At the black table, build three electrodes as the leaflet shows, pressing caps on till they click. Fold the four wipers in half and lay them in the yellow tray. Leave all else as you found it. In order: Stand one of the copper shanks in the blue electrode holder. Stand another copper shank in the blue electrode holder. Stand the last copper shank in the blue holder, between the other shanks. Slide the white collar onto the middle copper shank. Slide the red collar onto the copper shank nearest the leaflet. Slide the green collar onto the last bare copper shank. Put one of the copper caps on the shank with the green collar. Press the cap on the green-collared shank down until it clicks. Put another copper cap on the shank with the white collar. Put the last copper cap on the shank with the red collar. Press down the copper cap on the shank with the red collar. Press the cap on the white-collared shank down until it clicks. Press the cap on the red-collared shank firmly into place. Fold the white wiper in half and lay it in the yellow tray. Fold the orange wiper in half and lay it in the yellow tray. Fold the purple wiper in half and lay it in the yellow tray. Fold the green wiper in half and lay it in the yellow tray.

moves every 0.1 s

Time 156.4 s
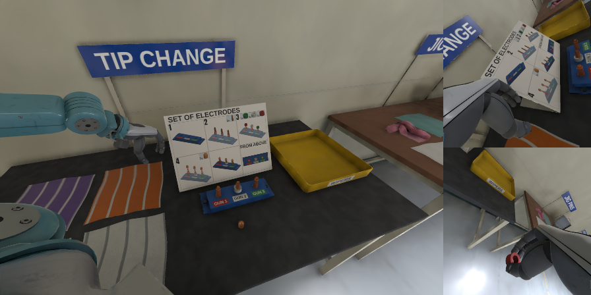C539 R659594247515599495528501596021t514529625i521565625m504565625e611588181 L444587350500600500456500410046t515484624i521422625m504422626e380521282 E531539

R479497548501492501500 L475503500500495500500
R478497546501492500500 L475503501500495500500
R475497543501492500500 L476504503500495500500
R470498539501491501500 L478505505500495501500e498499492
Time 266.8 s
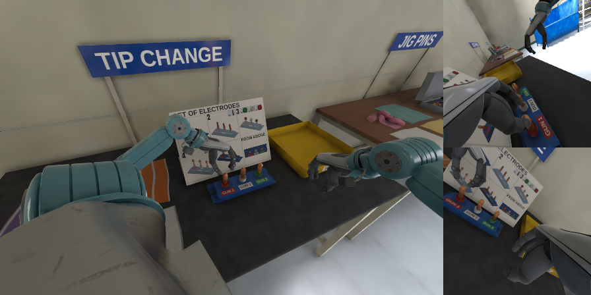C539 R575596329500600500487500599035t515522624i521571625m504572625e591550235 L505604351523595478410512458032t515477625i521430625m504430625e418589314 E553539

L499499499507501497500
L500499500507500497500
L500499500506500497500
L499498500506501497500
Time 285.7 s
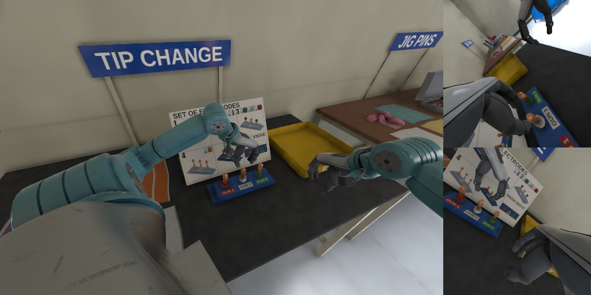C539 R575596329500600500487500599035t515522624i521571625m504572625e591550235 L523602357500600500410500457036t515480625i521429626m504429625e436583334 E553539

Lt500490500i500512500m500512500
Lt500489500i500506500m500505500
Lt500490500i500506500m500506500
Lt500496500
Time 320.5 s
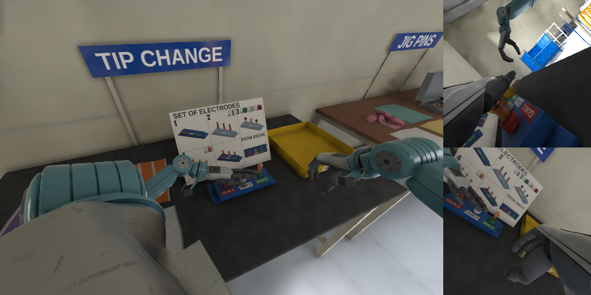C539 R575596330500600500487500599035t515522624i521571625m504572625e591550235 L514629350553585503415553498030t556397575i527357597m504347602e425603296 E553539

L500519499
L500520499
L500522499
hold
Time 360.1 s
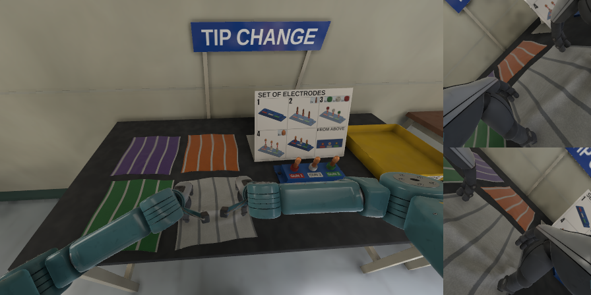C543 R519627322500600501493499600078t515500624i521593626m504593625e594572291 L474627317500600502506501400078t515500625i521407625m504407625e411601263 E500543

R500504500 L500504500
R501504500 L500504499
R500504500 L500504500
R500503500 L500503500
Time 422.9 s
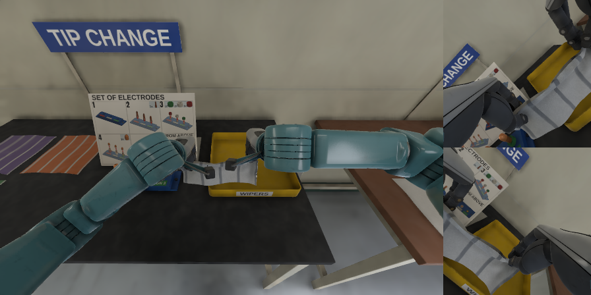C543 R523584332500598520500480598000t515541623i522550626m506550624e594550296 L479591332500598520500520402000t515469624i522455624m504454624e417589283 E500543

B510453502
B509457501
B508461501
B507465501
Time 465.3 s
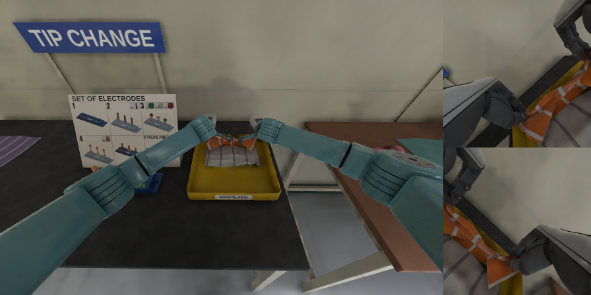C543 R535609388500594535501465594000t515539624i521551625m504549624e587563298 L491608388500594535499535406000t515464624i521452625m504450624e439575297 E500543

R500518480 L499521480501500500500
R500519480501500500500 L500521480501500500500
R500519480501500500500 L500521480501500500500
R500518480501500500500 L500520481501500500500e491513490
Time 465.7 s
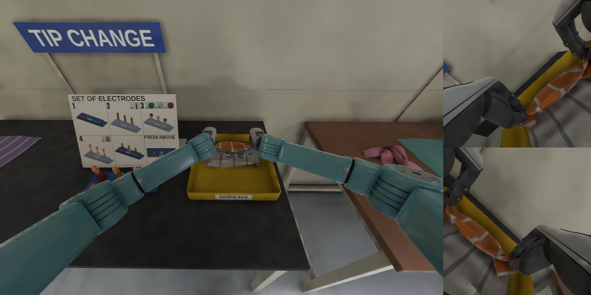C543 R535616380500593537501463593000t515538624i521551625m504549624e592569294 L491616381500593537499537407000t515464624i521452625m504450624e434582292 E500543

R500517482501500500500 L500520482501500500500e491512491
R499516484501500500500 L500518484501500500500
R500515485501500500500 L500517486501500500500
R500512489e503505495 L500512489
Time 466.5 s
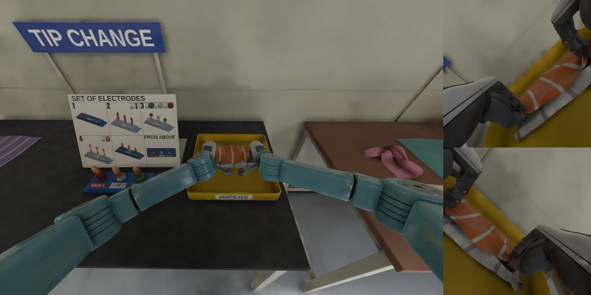C543 R535626371500592539501461592000t515538624i521551625m504549624e595575289 L491626371500592539499539408000t515464624i521452625m504450624e431589287 E500543

hold
R500499499t501511496i500491497 L499499499m500501500
R500498498t501499500i501503501m499510502 L499498497t500499500i500497501m500490503
R500497496t500477503i501527503m499528504 L499497496t499521502i501472504m500471504
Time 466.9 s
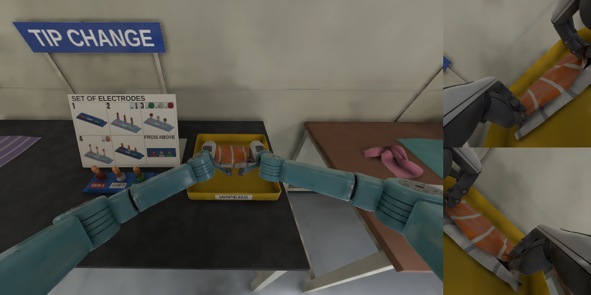C543 R535625370500592539501461592001t515538624i522553626m504554625e595575289 L491625370500592539499539408002t515464625i521450626m504445625e430589287 E500543

R500497495t500461501i500538501m500539502 L499496496t500536500i500456501m500459501
R499497495t500463500i499538499m500536499 L499496496t500536500m500469500
R499496496i499523497 L500496495499500500500t500524498i499478497m500480498
R499495495499500500500m500510498 L500496494t500510498i500489497m500491498
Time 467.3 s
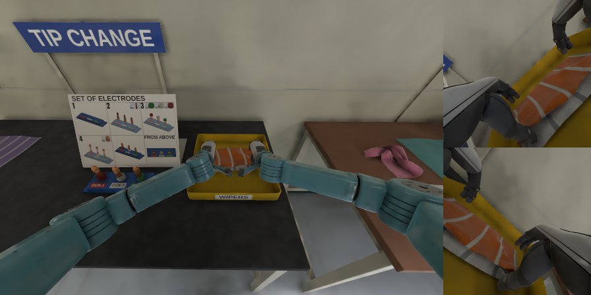C543 R535623368500592538501462592079t515500625i521594626m504594626e596574289 L491624369500592538499538408078t515501625i521408627m504408626e429589286 E500543

R499495494i500504499 L499495494t500503499
R499494493499500500500 L498494493499500500500
R499493492499500500500 L498493492i500499500
R499492490498500500500 L498492489498500500500
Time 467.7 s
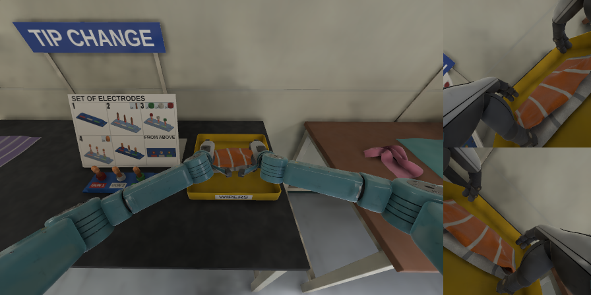C543 R534621365500593537501463593083t515498625i521596625m504596625e597574288 L490621365500593537499537407083t515503624i522404625m504404625e427589286 E500543

R498490487498500500500 L498490487498500500500
R498486484497500500500 L497486485497500500500
R498482482497500500500 L497483483497500500500
R498479480496500500500e507488502 L497478480496500500500e491493503
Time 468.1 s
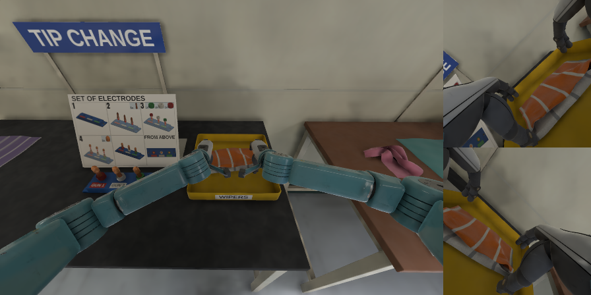C543 R533615359500594534501466594083t515498625i521596625m504596625e600572288 L489616359500594534499534406083t515503624i521404626m504404625e424589285 E500543

R497476478496500499500e506486503 L496475478495500500500
R497473477495500499500 L495472476495500501500
R497471475494500500500 L496471475495500501500
R497471474494500500500 L496471475494500500500
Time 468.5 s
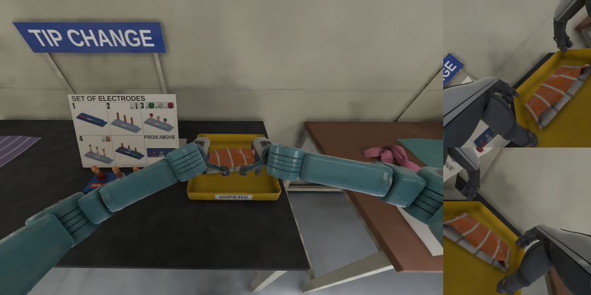C543 R532604349500596527501473596083t515498625i521596625m504596625e603566289 L487604349500596528499528404083t515503624i521404626m504404625e421586287 E500543

R497473475494500500500 L495472475494500500500
R497477478494500500500 L495476477494500501500
R497482480495500500500 L496481480495500501500
R497487484496500500500e498491505 L498487485495500500500
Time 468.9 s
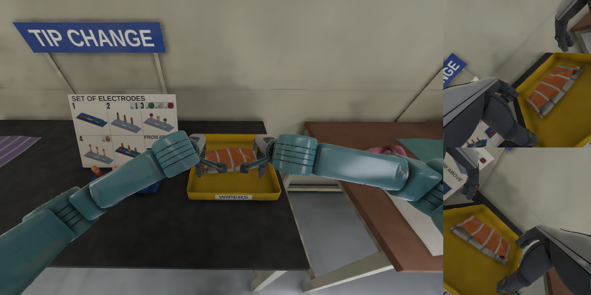C543 R531594337500598519500481598083t515498625i521596625m504596625e603562290 L485594338500598519499519402083t515503624i521404626m504404625e420583288 E500543

R498492489497500500500 L498491489
R499496495 Le500495503
L500498498
L500500500
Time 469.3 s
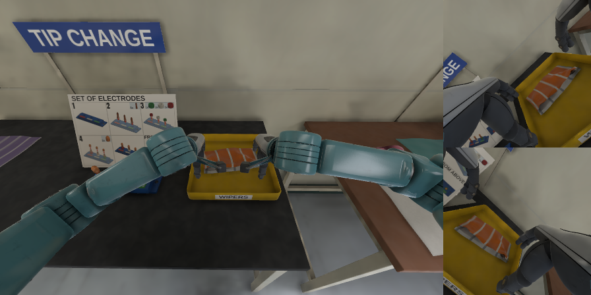C543 R531592335500598518500482598083t515498625i521596625m504596625e603560291 L485592336500598518499518402083t515503624i521404626m504404625e420582289 E500543

L500501500499500500500
hold
hold
hold
B500503500
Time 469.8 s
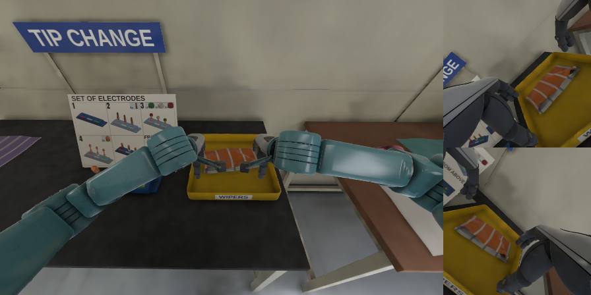C543 R531592335500598517500483598083t515498625i521596625m504596625e603560291 L485592335500599517499517401083t515503624i521404626m504404625e420582289 E500543

B499507500
B499511500
B499515500
B498519499
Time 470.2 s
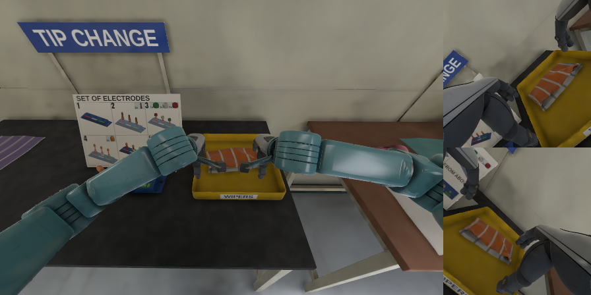C543 R531592335500598517500483598083t515498625i521596625m504596625e604560291 L485592335500599517499517401083t515503624i521404626m504404625e421582289 E500543

B498523499
B497528499
B497532500
B497536500
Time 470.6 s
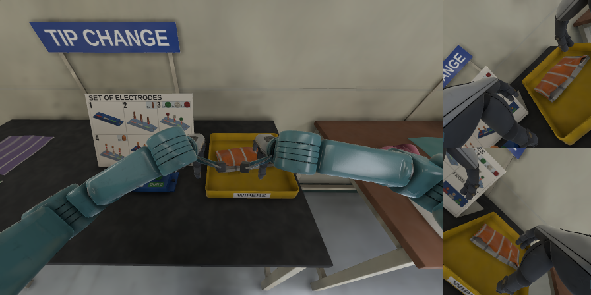C543 R531592335500598517500483598083t515498625i521596625m504596625e605560291 L485592336500599517499517401083t515503624i521404626m504404625e422582290 E500543

B497539499
B496543499
B495547499
B495550499
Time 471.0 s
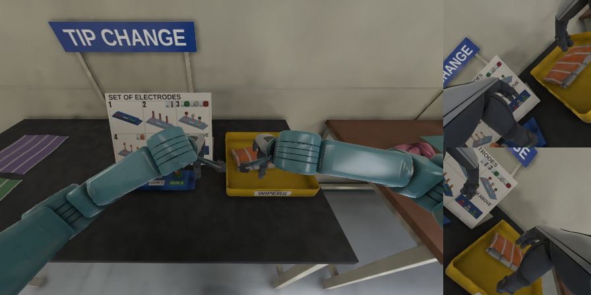C543 R531592335500598517500483598083t515498625i521596625m504596625e605560291 L485592335500599517499517401083t515503624i521404626m504404625e423582290 E500543

B495553499
R500500500 B495556499
B495558498
B495561498
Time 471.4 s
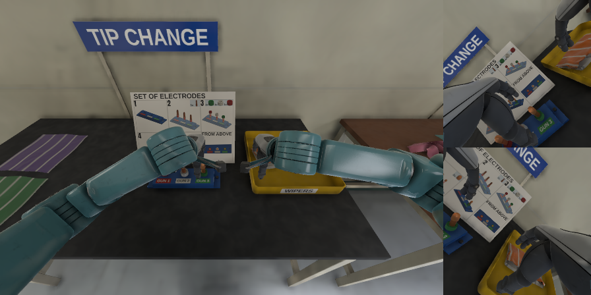C543 R531592335500598517500483598083t515498625i521596625m504596625e606560291 L485592335500599517499517401083t515503624i521404626m504404625e424582290 E500543

B494563499
B494565499
B494567498
B494569498
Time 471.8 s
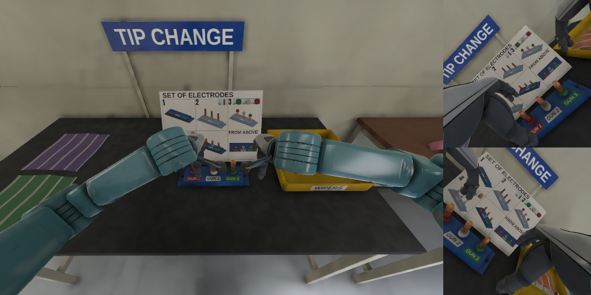C543 R531592335500598517500483598083t515498625i521596625m504596625e603560291 L485592336500599517499517401083t515503624i521404626m504404625e420582289 E500543

B493570499
B493571499
B493572498
B494573498
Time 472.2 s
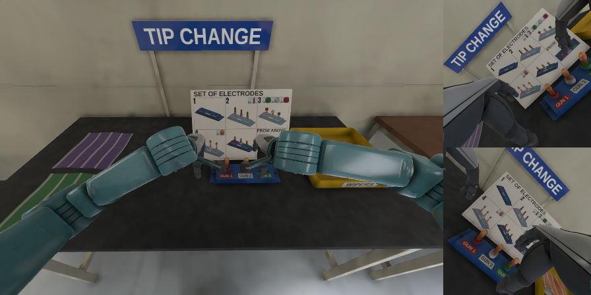C543 R531592335500598517500483598083t515498625i521596625m504596625e603560291 L485592336500599517499517401083t515503624i521404626m504404625e420582289 E500543

B494573499
B493573499
B493572498
B494572498
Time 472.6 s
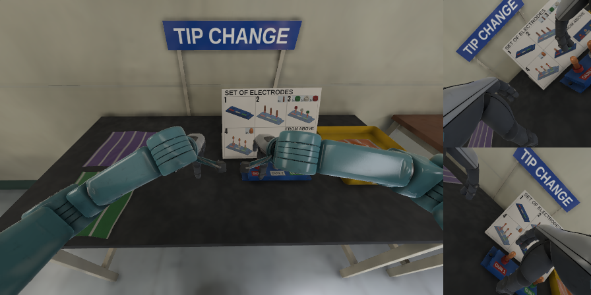C543 R531592335500598518500482598083t515498625i521596625m504596625e607560292 L485592336500599517499517401083t515503624i521404626m504404625e424582290 E500543

B494571498
B493570499
B493569499
B494567498
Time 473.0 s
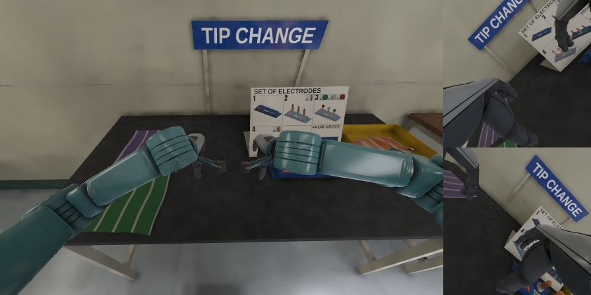C543 R531592335500598518500482598083t515498625i521596625m504596625e607560292 L485592336500599517499517401083t515503624i521404626m504404625e424582290 E500543

B494565498
B494564499
B495562499
B495559499
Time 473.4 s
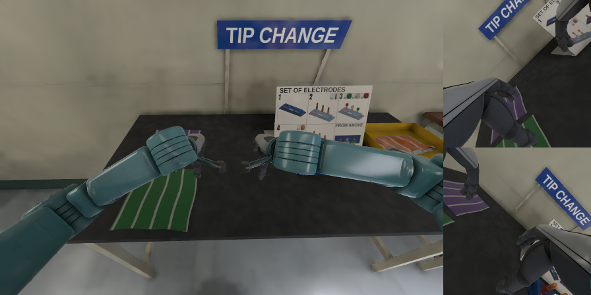C543 R531592335500598518500482598083t515498625i521596625m504596625e606560291 L485592336500599517499517401083t515503624i521404626m504404625e424582290 E500543

B495555499
B495552499
B495550499
B496547499
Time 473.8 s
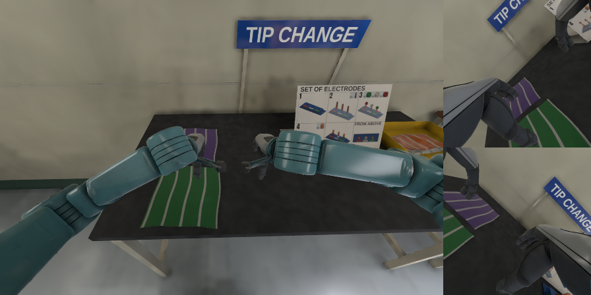C543 R531592335500598517500483598083t515498625i521596625m504596625e606560291 L485592336500599517499517401083t515503624i521404626m504404625e423582290 E500543

B496543499
B496539499
B497536499
B497532499
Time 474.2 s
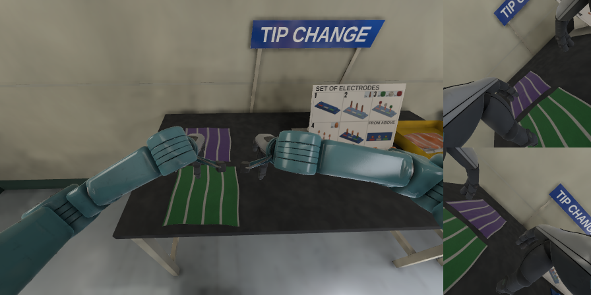C543 R531592335500598518500482598083t515498625i521596625m504596625e605560291 L485592336500599517499517401083t515503624i521404626m504404625e422582290 E500543

B497528499
B498524499
B498519500
B499515500
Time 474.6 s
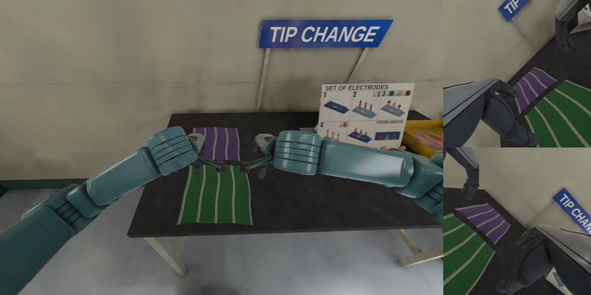C543 R531592335500598517500483598083t515498625i521596625m504596625e604560291 L485592335500599517499517401083t515503624i521404626m504404625e421582289 E500543

B499511500
B499506500
hold
hold
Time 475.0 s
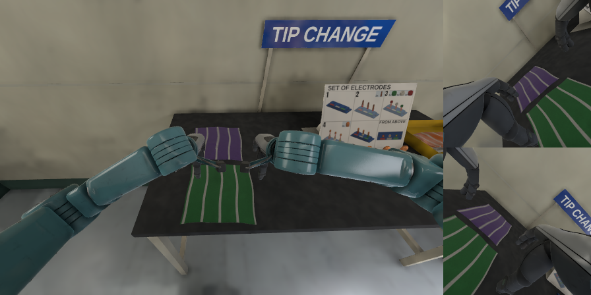C543 R531592335500598517500483598083t515498625i521596625m504596625e603560291 L485592336500599517499517401083t515503624i521404626m504404625e420582289 E500543

hold
hold
R499501500t500499500i500501500m500501500 L499501500
R499505500499500500500t500495500i500505500m500505500 L499505500499500500500t500505500i500495500m500494500
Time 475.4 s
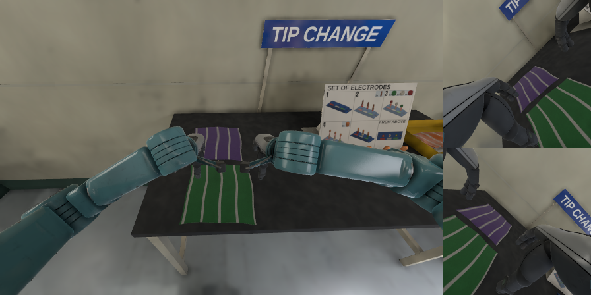C543 R531592335500598517500483598084t515497625i521597625m504596625e603560291 L485592336500599517499517401083t515503624i521404626m504404625e420582289 E500543

R497511501498500500500 L497511501498500500500
R495519502497500500500 L495519502497500500500
R493525503496500500500 L494524503496500500500
R492529503495500500500 L493530503495500500500
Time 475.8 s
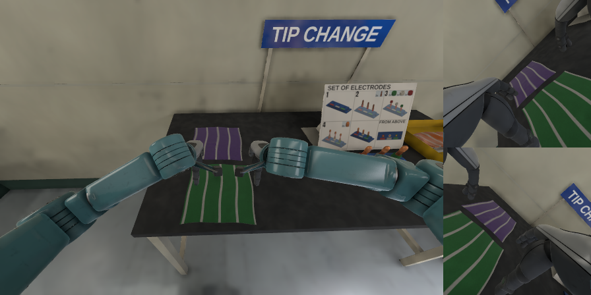C543 R528601336500599512500488599093t515493625i521601625m504600625e601564291 L482601336500599512499512401093t515508624i522399626m504399625e418585287 E500543

R491533503495501500500 L492533503495500500500
R491535503495501500500e490513500 L491535503495500500500
R492535502495500500500e491512500 L492535503496500500500
R493533502496500500500e492512499 L493533503496500500500
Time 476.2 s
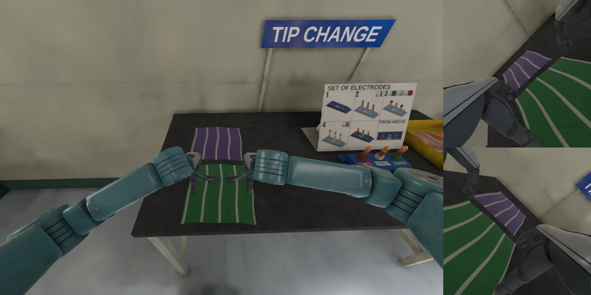C543 R525616337500600504501496600093t515493625i521601625m504600625e596569291 L479616337500600505499505400093t515508624i522399626m504399625e415589281 E500543

R494530502497500500500 L495530502496500500500
R496524502498500500500 L496524502
R497520501 L497519501499500500500
R498516500499500500500 L498516500
